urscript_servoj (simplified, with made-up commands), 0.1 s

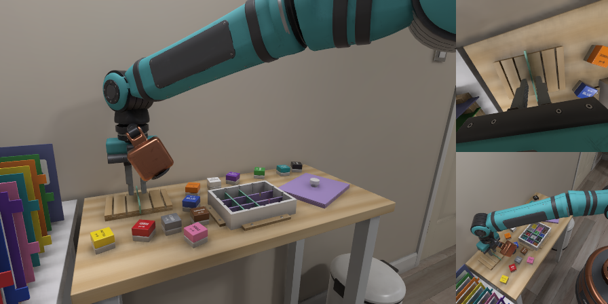R joints -25 26 81 0 72 -143, 820 363 45, 0 0 -100, -20 -98 0, 17. Camera 234 504 294, 80 -54 -27, -56 -83 1
servoj([-0.4443, 0.4534, 1.4211, 0.0045, 1.2617, -2.4986])
rq_move(216)

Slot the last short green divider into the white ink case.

servoj([-0.4436, 0.4597, 1.4402, 0.0045, 1.2364, -2.4996])
